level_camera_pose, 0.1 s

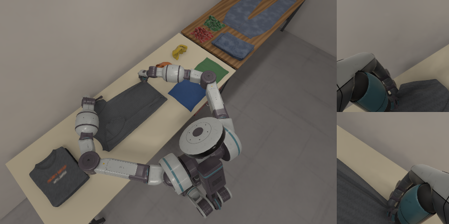R -202 1347 962, -3 100 2, -72 -3 69, 1, tips 23 50 151, 30 71 153, 6 72 153. L -626 1316 682, -3 100 2, 73 3 -68, 0, tips 22 -50 151, 30 -70 154, 6 -68 153. Base. Camera 2178, 2 90 43, 100 -2 0
R449837491497600502428497569001t500500500i500500500m500500500 L344829420497600502573503432000t500500500i500500500m500500500 B500500500

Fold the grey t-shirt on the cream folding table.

R450835490497600502428497569000t500504499i500497499m500499500 L345824418498600502573503432000t500494498i500506498m500501500
